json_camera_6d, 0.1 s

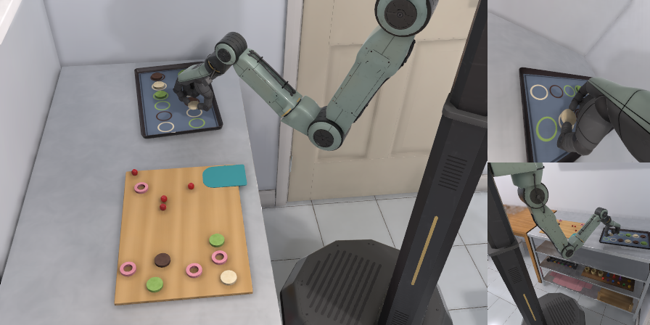R -151 -171 1625, -1 74 67, -84 -37 40, 16, tips 22 30 129, 23 79 130, 8 53 85, -14 49 75. Base. Camera 1796, 0 -75 -67
{"arm": {"position": [-0.151, -0.171, 1.625], "rotation": [-0.545, 0.555, -0.629, -0.839, -0.373, 0.397], "gripper": 0.016, "thumb": [0.022, 0.030, 0.129], "index": [0.023, 0.079, 0.130], "middle": [0.008, 0.053, 0.085], "ring": [-0.014, 0.049, 0.075]}, "base": [0.000, 0.000, 0.000]}

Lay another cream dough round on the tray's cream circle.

{"arm": {"position": [-0.152, -0.176, 1.646], "rotation": [-0.545, 0.559, -0.625, -0.838, -0.382, 0.389], "gripper": 0.015, "thumb": [0.022, 0.031, 0.128], "index": [0.023, 0.077, 0.130], "middle": [0.008, 0.053, 0.085], "ring": [-0.014, 0.049, 0.075]}, "base": [0.000, 0.000, 0.000]}
